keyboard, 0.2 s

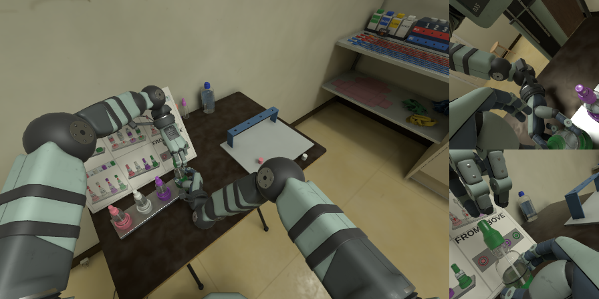R -162 606 414, -84 25 47, 49 0 87, 25, tips 14 18 105, 20 56 105, 6 56 105, -8 37 47. L -156 505 410, 0 100 1, -62 -1 78, 42, tips 12 -11 104, 20 -66 106, 5 -67 106, -9 -34 55. Base. Head 0 48. Camera 659, 0 75 67, 100 0 0

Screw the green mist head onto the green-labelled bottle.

R> x15 L> a3 w2 q21 thumb 1 -1 0 middle 0 0 -1
